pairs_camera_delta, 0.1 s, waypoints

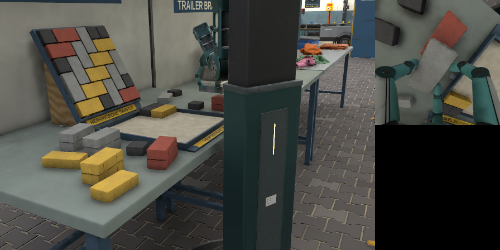R 104 -169 1584, 3 95 30, -52 27 -81, 64, tips 0 -52 152, 30 18 151, -30 17 151. Base. Camera 414, -2 -96 -29

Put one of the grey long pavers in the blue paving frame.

position x=-23 y=+7 z=-22 rotation rx=-0.1 ry=+2.5 rz=+0.9 grip=-15 thumb thumb_x=+0 thumb_y=+33 thumb_z=-8 index index_x=-10 index_y=-21 index_z=-7 middle middle_x=+11 middle_y=-21 middle_z=-7 | base forward=+0 left=+0 turn_left=+0.0
